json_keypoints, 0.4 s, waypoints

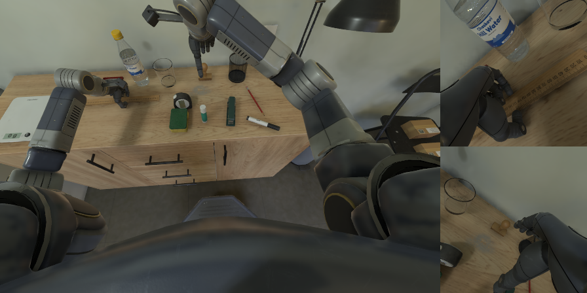R 578 26 185, 0 0 -100, 100 0 0, 96, tips 15 -12 123, 21 106 124, 4 106 125, -13 107 122, -28 104 102. L 598 363 2, 0 0 -100, -100 0 0, 17, tips 17 -24 107, 17 -68 108, 6 -44 69, -10 -40 61, -21 -40 55. Camera 96 -3 534, 43 -3 -90, -8 -100 0
{"right": {"points": [578.3, 26.0, 305.3, 519.9, 25.7, 185.5, 635.9, 25.8, 185.1], "thumb": [14.9, -12.0, 123.1], "index": [21.1, 105.6, 124.2], "middle": [3.9, 106.3, 125.3], "ring": [-12.6, 106.7, 121.6], "little": [-28.2, 104.3, 102.2]}, "left": {"points": [597.8, 362.3, 122.0, 579.2, 362.6, 2.0, 616.4, 362.5, 2.0], "thumb": [17.5, -23.7, 106.8], "index": [17.4, -68.2, 107.7], "middle": [6.1, -43.5, 69.1], "ring": [-10.0, -39.7, 61.1], "little": [-21.3, -39.7, 55.3]}}

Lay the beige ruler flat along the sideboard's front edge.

{"right": {"points": [577.6, 25.6, 305.8, 519.4, 25.4, 185.9, 635.4, 25.6, 185.7]}, "left": {"points": [597.5, 361.9, 144.0, 586.4, 362.2, 24.0, 608.7, 362.2, 24.0], "thumb": [17.6, -27.4, 105.3], "index": [18.1, -63.3, 106.1], "middle": [6.1, -43.5, 64.9], "ring": [-9.9, -40.8, 58.2], "little": [-21.0, -40.2, 52.5]}}
